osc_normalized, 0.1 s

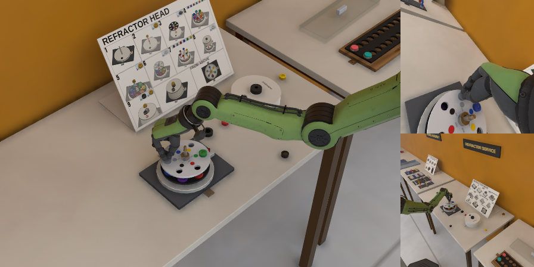R 706 -95 89, 1 0 -100, 99 14 1, 0, tips 14 41 124, 23 50 125, 6 50 125, -10 40 62. Base. Camera 254 951 1286, 23 -68 -70, -94 -33 1

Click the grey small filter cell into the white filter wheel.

[-0.001, 0.001, -0.010, 0.000, 0.000, 0.000, 1.00, 0.000, 0.000, 0.000, 0.000, 0.000, 0.000, 0.000, 0.000, 0.000, 0.000, 0.001, -0.006, 0.000, 0.000, 0.000]
